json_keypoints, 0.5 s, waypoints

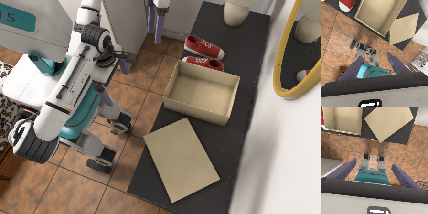R 304 15 410, 0 0 -100, 0 -100 0, 128. L 329 315 370, -2 -41 -91, 63 -71 31, 88. Camera 625 -309 1133, -18 38 -91, 94 35 -5
{"right": {"points": [304.1, 14.6, 530.2, 304.1, 88.8, 410.3, 304.2, -59.2, 410.0]}, "left": {"points": [331.0, 364.8, 479.3, 363.0, 276.9, 386.8, 295.2, 354.0, 353.1]}}

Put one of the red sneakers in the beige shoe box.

{"right": {"points": [304.1, 14.8, 530.0, 304.1, 88.9, 410.1, 304.2, -59.1, 409.9]}, "left": {"points": [354.8, 391.1, 434.6, 419.2, 302.9, 361.1, 320.5, 327.4, 324.6]}}
